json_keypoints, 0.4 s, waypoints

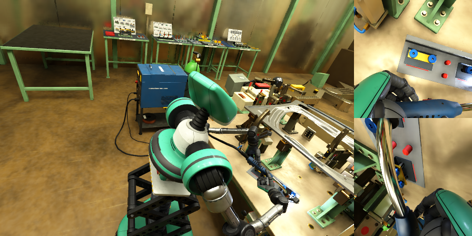R 591 -23 817, 13 91 39, 9 38 -92, 22, tips 14 22 124, 14 74 125, 6 45 63, -10 42 56, -22 42 51. L 566 23 838, 9 -79 -60, -33 -59 73, 27, tips 16 -27 124, 21 -69 125, 3 -69 126, -12 -67 122, -28 -66 109. Base. Camera -218 -621 1631, 25 80 -55, 97 -20 15
{"right": {"points": [574.6, -132.6, 770.5, 588.8, -31.3, 836.6, 592.7, -15.3, 797.9], "thumb": [14.3, 22.3, 124.1], "index": [13.8, 73.9, 124.8], "middle": [6.3, 44.7, 62.9], "ring": [-10.3, 42.3, 56.1], "little": [-22.0, 41.9, 51.2]}, "left": {"points": [554.9, 118.7, 910.4, 557.9, 9.5, 855.5, 573.4, 37.4, 821.0], "thumb": [15.6, -26.7, 124.2], "index": [20.9, -68.6, 125.3], "middle": [3.1, -68.9, 126.1], "ring": [-12.2, -67.2, 122.2], "little": [-28.2, -66.3, 109.3]}, "base": [0.0, 0.0, 0.000]}

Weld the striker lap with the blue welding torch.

{"right": {"points": [572.2, -128.6, 770.4, 587.1, -24.3, 829.3, 589.5, -14.1, 804.4], "thumb": [18.4, 58.5, 110.9], "index": [18.7, 42.6, 114.9], "middle": [6.3, 44.4, 63.7], "ring": [-10.1, 42.2, 56.1], "little": [-21.7, 42.1, 51.3]}, "left": {"points": [552.4, 122.1, 913.5, 558.9, 18.4, 851.3, 568.8, 37.9, 828.0], "thumb": [24.8, -59.7, 111.2], "index": [20.2, -57.5, 122.3], "middle": [4.3, -50.1, 117.2], "ring": [-11.5, -62.1, 120.8], "little": [-28.3, -64.2, 109.2]}}
